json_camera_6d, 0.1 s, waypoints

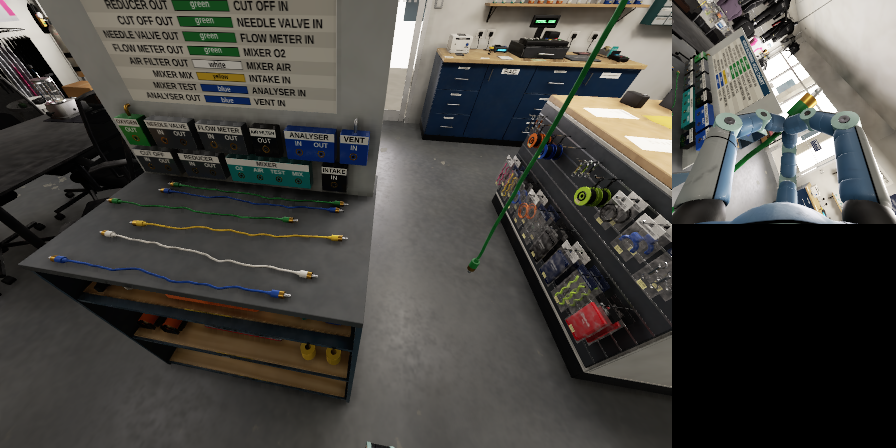R 271 -320 161, -71 -59 38, 65 -76 5, 0, tips 0 -6 134, 7 4 128, -4 10 135. Base. Head 12 44. Camera 543, 0 -72 -69
{"arm": {"position": [0.271, -0.320, 0.161], "rotation": [-0.255, -0.283, -0.925, 0.653, -0.756, 0.052], "gripper": 0.000, "thumb": [0.000, -0.006, 0.134], "index": [0.007, 0.004, 0.128], "middle": [-0.004, 0.010, 0.135]}, "base": [0.000, 0.000, 0.000], "head": [0.207, 0.766]}

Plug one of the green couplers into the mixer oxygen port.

{"arm": {"position": [0.271, -0.320, 0.161], "rotation": [-0.255, -0.283, -0.925, 0.653, -0.756, 0.051], "gripper": 0.015, "thumb": [0.000, 0.014, 0.116], "index": [-0.009, -0.006, 0.114], "middle": [0.019, -0.011, 0.106]}, "base": [-0.010, 0.015, -0.024], "head": [0.207, 0.765]}
